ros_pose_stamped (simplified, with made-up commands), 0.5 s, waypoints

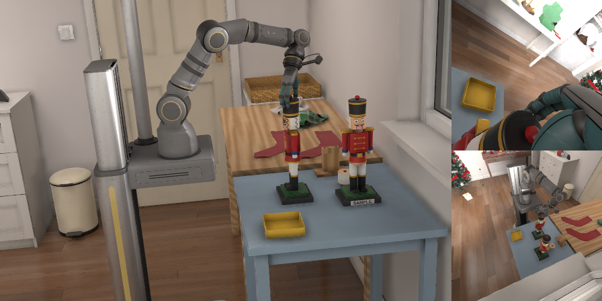R 447 2 343, 0 0 -100, -58 -82 0, 55, tips 13 5 104, 18 73 105, 3 73 106. Base. Camera 139 -1852 822, 4 95 -32, 99 -7 -8
pose: {position: {x: 0.4474, y: 0.0019, z: 0.3430}, orientation: {x: 0.953, y: -0.303, z: 0.002, w: 0.001}}
gripper: {position: 0.0555}
thumb: {thumb_x: 0.0127, thumb_y: 0.0051, thumb_z: 0.1045}
index: {index_x: 0.0175, index_y: 0.0730, index_z: 0.1053}
middle: {middle_x: 0.0032, middle_y: 0.0734, middle_z: 0.1056}
base: {forward: 0.0000, left: 0.0000, turn_left: 0.000}

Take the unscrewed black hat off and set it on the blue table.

pose: {position: {x: 0.4474, y: 0.0018, z: 0.3431}, orientation: {x: 0.953, y: -0.302, z: 0.002, w: 0.001}}
gripper: {position: 0.0370}
thumb: {thumb_x: 0.0132, thumb_y: 0.0197, thumb_z: 0.1039}
index: {index_x: 0.0175, index_y: 0.0639, index_z: 0.1053}
middle: {middle_x: 0.0032, middle_y: 0.0677, middle_z: 0.1047}
